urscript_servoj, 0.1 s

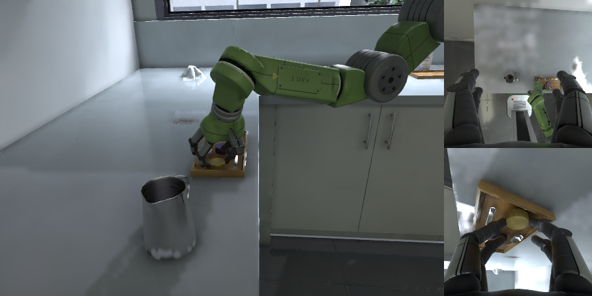R joints -24 5 33 65 108 122 126, 556 -120 885, 25 -43 -87, 87 50 0, 33, tips 18 -25 146, 18 24 148, -18 32 147, -18 -32 147. L joints -9 67 68 2 110 159 -151, 646 109 1385, 33 -5 -94, -1 -100 5, 126, tips 18 74 147, 18 -74 147, -18 -74 147, -18 74 147. Torso joints 763. Camera 457 552 1221, 11 -90 -42, -99 -10 -3
servoj([-0.4235, 0.0831, 0.5780, 1.1400, 1.8852, 2.1292, 2.2067]) # right
rq_move(188) # right
set_thumb([0.018, -0.025, 0.146]) # right
set_index([0.018, 0.024, 0.148]) # right
set_middle([-0.018, 0.032, 0.147]) # right
set_ring([-0.018, -0.032, 0.147]) # right
servoj([-0.1564, 1.1653, 1.1912, 0.0283, 1.9263, 2.7733, -2.6278]) # left
rq_move(0) # left
set_thumb([0.018, 0.074, 0.147]) # left
set_index([0.018, -0.074, 0.147]) # left
set_middle([-0.018, -0.074, 0.147]) # left
set_ring([-0.018, 0.074, 0.147]) # left
set_torso([0.763])

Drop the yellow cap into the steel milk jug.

servoj([-0.4234, 0.0841, 0.5770, 1.1389, 1.8857, 2.1282, 2.2075]) # right
rq_move(219) # right
set_thumb([0.018, -0.013, 0.143]) # right
set_index([0.018, 0.014, 0.146]) # right
set_middle([-0.018, 0.033, 0.147]) # right
set_ring([-0.018, -0.033, 0.147]) # right
servoj([-0.1563, 1.1659, 1.1898, 0.0288, 1.9266, 2.7730, -2.6276]) # left
